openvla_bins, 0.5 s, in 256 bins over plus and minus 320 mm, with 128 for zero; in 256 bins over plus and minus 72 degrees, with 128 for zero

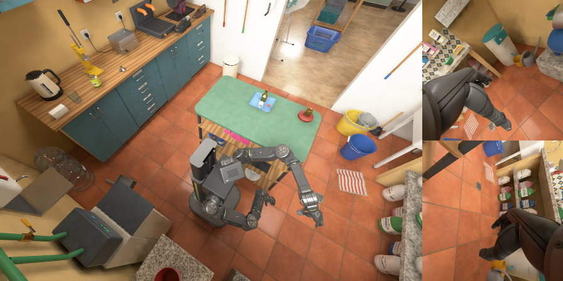R 506 550 1513, 9 86 50, 98 -17 11, 32, tips 13 8 104, 13 70 105, 5 36 62, -8 34 56, -18 32 50. L 557 448 1000, -1 52 85, -74 -58 34, 81, tips 13 10 103, 18 -89 104, 3 -90 105, -11 -90 102, -24 -88 86. Base. Camera 2045, 0 -52 -85

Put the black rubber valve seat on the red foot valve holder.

128 128 129 128 128 127 102 128 128 128 128 128 128 128 128 128 128 128 128 128 128 128 128 128 128 128 128 128 255 128 128 128 128 128 128 128 128 128 128 128 128 128 128 128 128 128 128
